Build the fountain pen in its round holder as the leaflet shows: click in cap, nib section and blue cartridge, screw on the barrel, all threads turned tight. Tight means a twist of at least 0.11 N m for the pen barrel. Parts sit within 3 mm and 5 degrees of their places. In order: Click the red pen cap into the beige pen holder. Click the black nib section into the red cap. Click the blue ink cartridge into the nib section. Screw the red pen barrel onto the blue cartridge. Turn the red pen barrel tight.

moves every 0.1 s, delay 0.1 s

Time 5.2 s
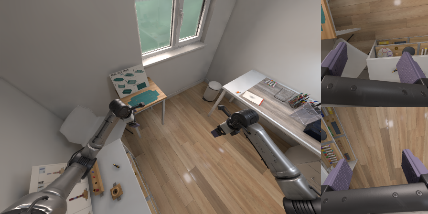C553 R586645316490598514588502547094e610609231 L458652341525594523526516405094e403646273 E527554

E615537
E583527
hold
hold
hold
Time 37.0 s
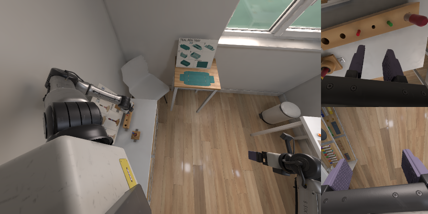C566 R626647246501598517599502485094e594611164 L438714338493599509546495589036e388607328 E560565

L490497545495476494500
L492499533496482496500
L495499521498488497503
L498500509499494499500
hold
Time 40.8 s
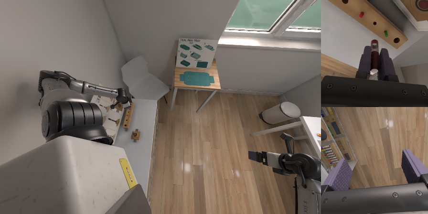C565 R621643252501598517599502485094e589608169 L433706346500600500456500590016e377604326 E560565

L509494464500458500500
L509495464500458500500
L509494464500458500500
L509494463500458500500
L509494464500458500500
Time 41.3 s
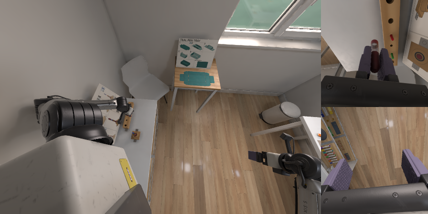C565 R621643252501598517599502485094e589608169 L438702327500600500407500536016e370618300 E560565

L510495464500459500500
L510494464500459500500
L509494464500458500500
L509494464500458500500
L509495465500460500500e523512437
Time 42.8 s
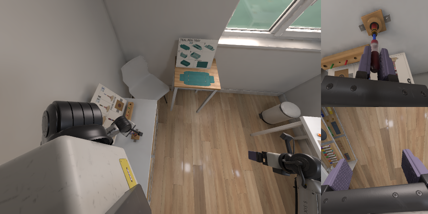C566 R626647246501598517599502485094e594611164 L451701288500600499443500418016e392638235 E560565

L501513500
L500515500
L500515500
L500513500
L500509500
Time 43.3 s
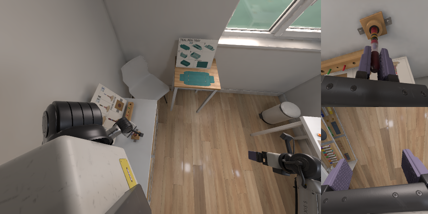C566 R626647246501598517599502485094e594611164 L451708288500600499443500418016e393640235 E560565

L500505500
L500503500500502501500
L500502499500514501500e489497516
L500502500500528500500
L500502500500542499500
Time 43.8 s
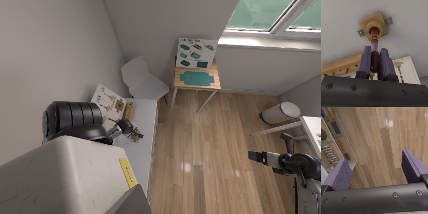C565 R621643252501598517599502485094e589608169 L446706294500600500433500426016e387637243 E560565

L500502500500552500500
L500502500500557500500e473486566
L500502500500558500500
L500502500500558500500
L500502499500558500500
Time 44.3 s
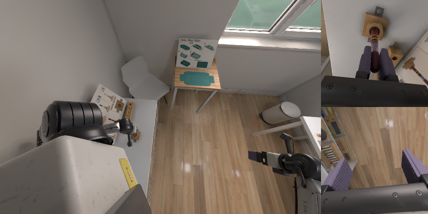C565 R621643252501598517599502485094e589608169 L446706294500600500400500509016e374630270 E560565

L499502500499558500500
L499502500499558499500
L499501500500558500500
L500501499500558500500
L500501500500558500500
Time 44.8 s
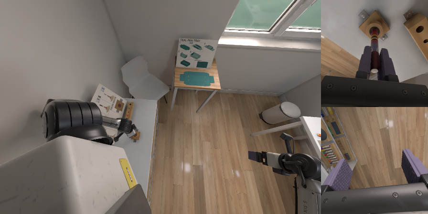C565 R621643252501598517599502485094e589608169 L446706294500600500455500589016e374622302 E560565

L499501500499558500500
L499501500499558500500
L499501500500558500500
L499501500500558500500
L499501500500557500500
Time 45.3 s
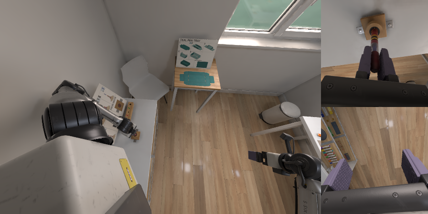C565 R621643252501598517599502485094e589608169 L446707294500600500553500584016e384617325 E560565

L499501500499557500500
L499501500500557500500
L499501500500557500500
L499501500500558500500
L500501500499557500500
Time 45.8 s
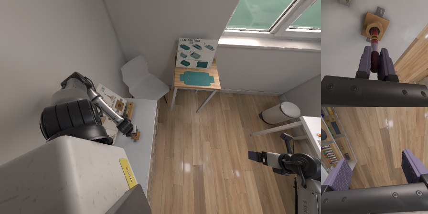C565 R621643252501598517599502485094e589607169 L446707294500600500600500499016e393614335 E560565

L500501500500557500500
L500501500500557500500
L500501500500558500500
L500501500500557500500
L500501500500557500500
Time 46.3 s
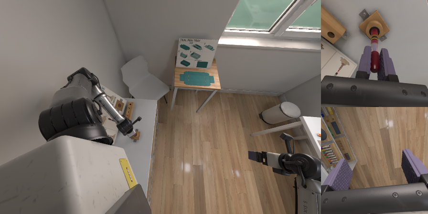C565 R621643252501598517599502485094e589608169 L446707294500600500551500414016e400613341 E560565

L500501500500557500500
L500501500500558500500
L500501500500557500500
L500501500500555501500
L500501500500543501500
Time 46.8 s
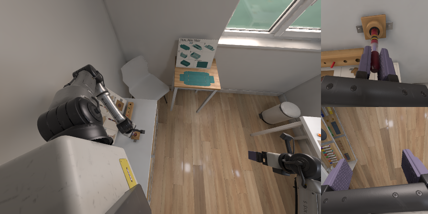C565 R621643252501598517599502485094e589608169 L446707294501600500454500411016e406612346 E560565

L500501500500529500500
L500501499500521500500e517499509
L500501499500519500500e532497515
L500501499500519501500e541497517
L500501499500519500511e544496516
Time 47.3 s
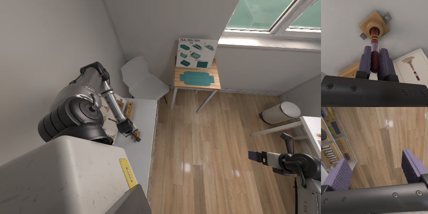C566 R626647247501598517599502485094e594611164 L451710288500600500418500443016e419614345 E560565

L500501499500520500500e545497513
L500501500499517501500e540497510
L500500500500510501500
hold
L499500499
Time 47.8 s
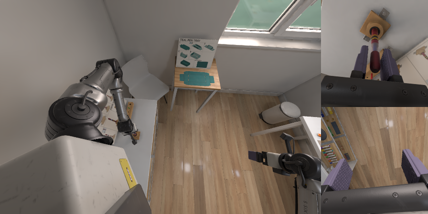C566 R626647247501598517599502485094e594611164 L451710288500600500406500467027e438612351 E560565

hold
hold
hold
L500500500500487500500
L500500500500472500500
L499500500500457500500
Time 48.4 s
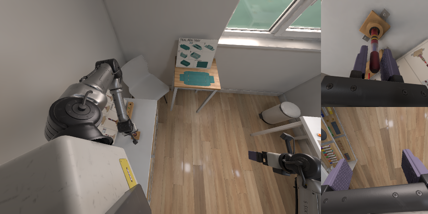C566 R626647246501598517599502485094e594611164 L451710288500600500410500456027e437613350 E560565

L500500500500449500500
L500500500500445500500
L500500500500444500500
L500500500500443500500
L500500500500443500500
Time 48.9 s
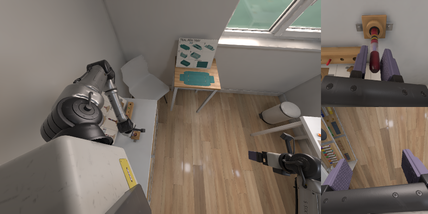C566 R626647246501598517599502485094e594611164 L451710288500600499481499402027e427613348 E560565

L500500500500443500500
L500500500500444500500
L500500500500444500500e490501495
L500500499500444500500
L501500500500443500500
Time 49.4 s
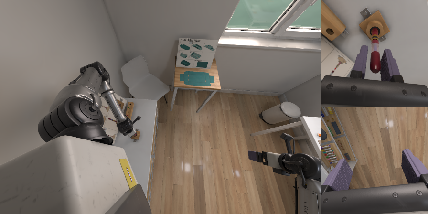C566 R626647246501598517599502485094e594611164 L451710288500600499573500431027e419614345 E560565

L500500500500444501500
L500500500500444501500
L500500500500444500500
L500500500500443500500
L500500500500443500500
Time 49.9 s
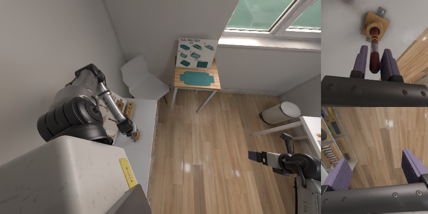C565 R621643252501598517599502485094e589608169 L446707294500600499597500525027e408611347 E560565

L500500499500444500500
L500500499500444501500e492502495
L500500500500443501500
L501500501501443500500
L499500500500443500500
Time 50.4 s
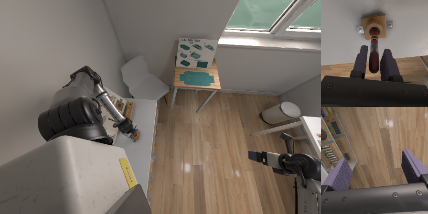C566 R626647247501598517599502485094e594611163 L451710288500600499531501595027e408616338 E560565

L500500499500444500500
L500500500500444500500
L500500500500444500500
L500500500500443501500e490502492
L500500500500443501500
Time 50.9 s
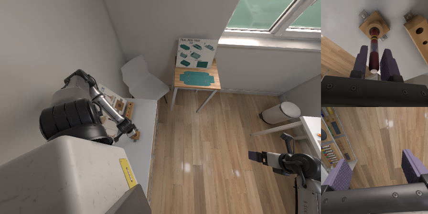C566 R626647246501598517599502485094e594611164 L451710288500600499436501577027e402617333 E560565

L500501500500444500500
L499501500500444500500
L500500500500444500500
L501499500500444500500
L500500500500444501500e484505480
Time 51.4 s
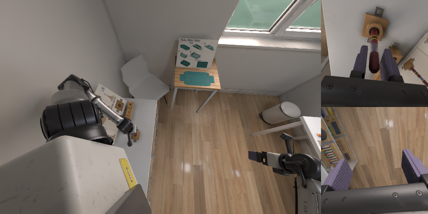C566 R626647246501598517599502485094e594611164 L451711288500600499401500487027e395619327 E560565

L500500499500444501500e476510465
L501500499501445500500e466516440
L500500498501448500492e463521416
L499501500500459500500e473519419
L499501501500471500500e486515437
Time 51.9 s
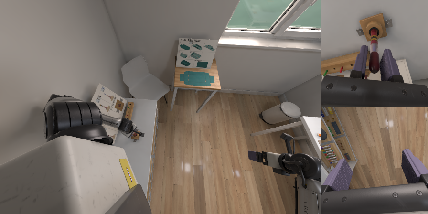C566 R626647246501598517599502485094e594611163 L452710288500600499453499412027e381625303 E560565

L499500501501485500500
hold
L501500500500500500492
L501500500500500500500
hold
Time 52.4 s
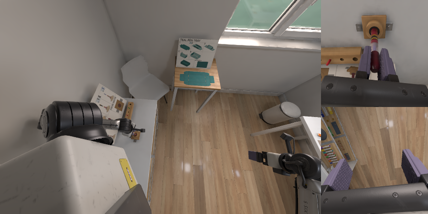C566 R626647247501598517599502485094e594611163 L451710288500600499471499404016e378629286 E560565

hold
L500500500500500500493
hold
L500500500500503500500e500501497
L500501500500510500500e500501496
L501501500500522500500e501499506
L501501500500538500500
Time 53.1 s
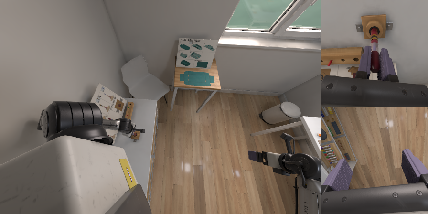C566 R626647246501598517599502485094e594611164 L451710288500600500466500406015e377629285 E560565

L501501500500550500500
L500501500499556499500e514486556
L500501499499556499500
L500501499499556500500
L500501499500556500500e521491541
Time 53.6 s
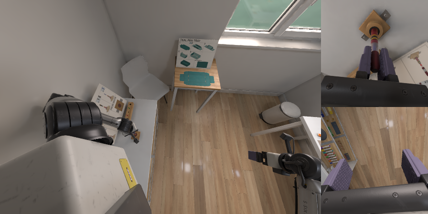C565 R621643252501598517599502485094e589607169 L446707294500600500407500463015e377620311 E560565

L500501499500556500500
L500501499499556500500
L500501499499556500500
L499501499499556500500
L499501499500555500500
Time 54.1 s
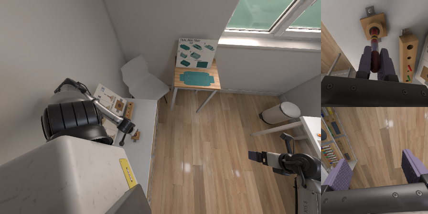C566 R626647247501598517599502485094e594611163 L451711289500600500418500558015e392620323 E560565

L499501499500556500500
L499501499500556500500
L499501500499556500500
L499501500500556500500
L499501500500556500500
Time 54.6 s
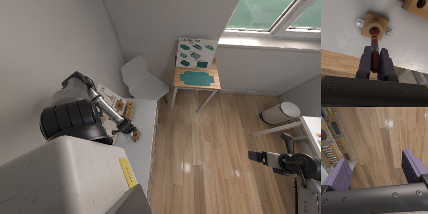C566 R626647247501598517599502485094e594611164 L452711288501600500504500600015e400618332 E560565

L499501500500556500500
L499501500500556501500
L499501500500556500500
L499501500500556500500
L499500501500556500500
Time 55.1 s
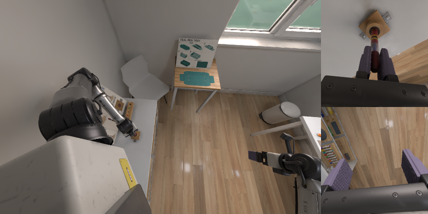C566 R626647246501598517599502485094e594611164 L451711288500600500586500551015e406617337 E560565

L499500501500556500500
L499500501500556500500
L500500501500556500500
L500500501500556500500e514498508
L500500501500556500500
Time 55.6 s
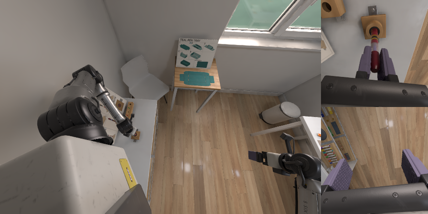C565 R624644252501598517599502485094e593608169 L449708292500600499590499456015e409612344 E560565

L500500501500556500500
L500500500500555500500
L500500500500556500500
L500500500500556500500
L501500500500556500500e517499507
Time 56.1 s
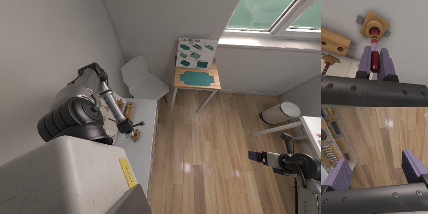C566 R626647246501598517599502485094e594611164 L451711288500600499511499401015e417615344 E560565

L501500500500556500500
L501500500500556500500
L500500500500551500511
L500500500500538500500
L500500500500523500500e510499504
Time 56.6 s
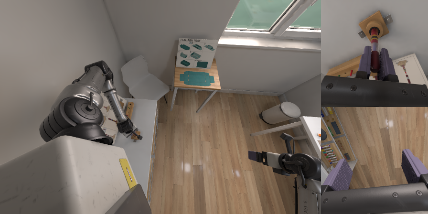C566 R626647246501598517599502485094e594611163 L451711288500600500424500435015e425614347 E560565

L500500500500510500500
hold
hold
hold
hold
hold
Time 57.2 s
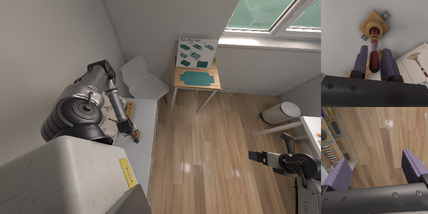C566 R626647247501598517599502485094e594611164 L451711288500600500412500452026e427613348 E560565

L500500499500486500500
L500500499500471500500
L499500500500458500500
L500500500500449500500
L500500500500445500500
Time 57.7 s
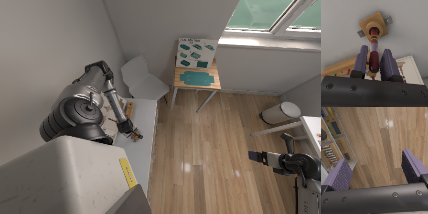C566 R626647246501598517599502485094e594611164 L451711288500600500441500419026e424614347 E560565

L500500500500444500500
L500500500500443500500
L500500500500443500500
L500500500500443500500
L500500500500444500500
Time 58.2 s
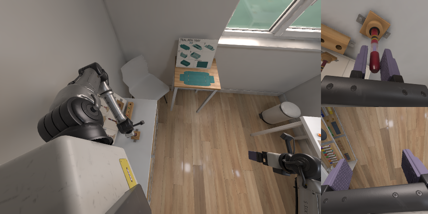C566 R626647246501598517599502485094e594611164 L451711288500600500537500407026e417615344 E560565

L500500500500444500500
L500500500500444500500
L500500500500444500500
L500500500500443501500
L500500500500443501500
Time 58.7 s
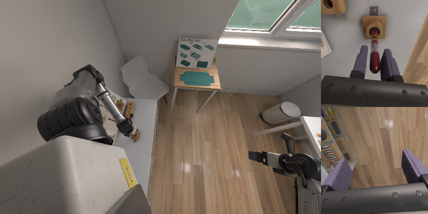C566 R626647246501598517599502485094e594611164 L451711288500600499598500481026e411615340 E560565

L500500500500444500500
L500500500500444500500
L500500500500444500500e492501494
L500500500500443500500
L500500500500443500500
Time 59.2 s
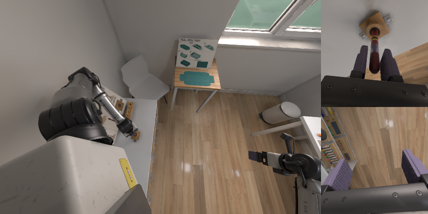C566 R626647246501598517599502485094e594611164 L451711288500600499568501573026e406616337 E560565

L500500499500443501500
L500500500500444501500
L500500500500444500500
L500500500500444500500
L500500500500443500500
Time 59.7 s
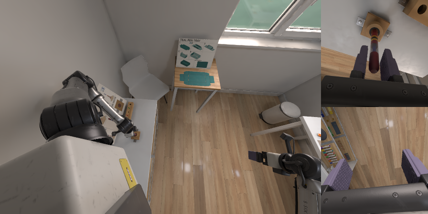C566 R626647247501598517599502485094e594611163 L451711288500600499475501597026e400618332 E560565

L500500500500443501500
L500500500500444501500e486505483
L500500500501444500500
L500500500501444500500
L499500499500444500500e482506474
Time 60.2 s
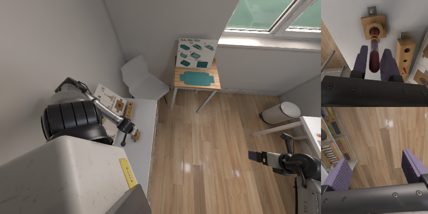C566 R626647247501598517599502485094e594611163 L451711289500600500405500530026e392620323 E560565

L500500499500443500500
L501500500500443500500
L500500499500444501500e482510460
L500500500500444501500
L500500500501444500500e485513449
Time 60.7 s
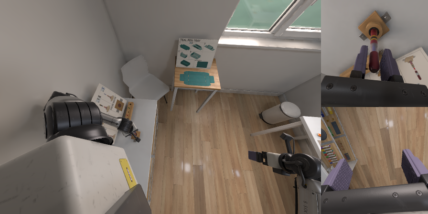C565 R621643252501598517599502485094e589607169 L446707294500600499424499436026e377620311 E560565

L500501500501446500492
L500500500500459500500e493513447
L501500500500473500500e498511453
L500500500501487500500
L500501500501496500492
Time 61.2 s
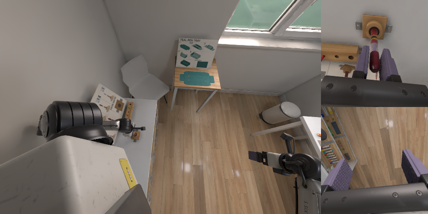C566 R626647246501598517599502485094e594611163 L451711288500600499487499401018e377630280 E560565

L500500501500500500492
L500500500
hold
L500500500500501500493
hold
hold
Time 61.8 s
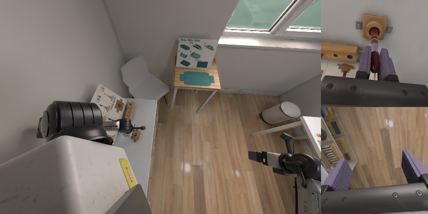C566 R626647246501598517599502485094e594611164 L451711288500600499488499401015e377631278 E560565

L500501500500507500500e501501497
L500501500500518500500e501502496
L500501500500534500500e500499506
L500501500500547500500
L500501500500555500500
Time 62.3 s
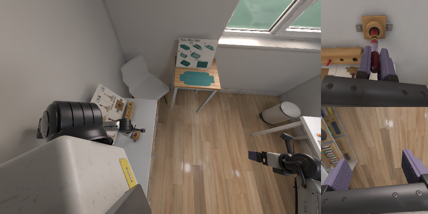C566 R626647246501598517599502485094e594611164 L451711288500600500464500407015e378631278 E560565

L500501500500557500500e508486560
L500501500500556500500
L500501500499556500500
L500501500499556500500
L500501500499556500500e520489544
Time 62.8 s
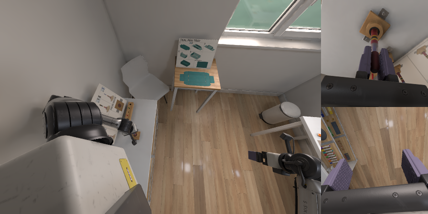C565 R621643252501598517599502485094e589608169 L446707294500600500402500479015e377621310 E560565

L500501499500556500500
L499501499500556500500
L499501499499556500500
L499501500499556500500
L499501500500556500500
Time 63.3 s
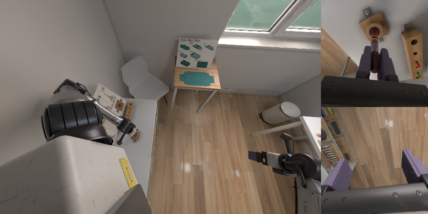C565 R621643252501598517599502485094e589608169 L446707294500600500429500571015e387617328 E560565

L499501499500556500500
L499501500500556500500
L499501500500556500500
L499501500500556501500
L499500500500556501500
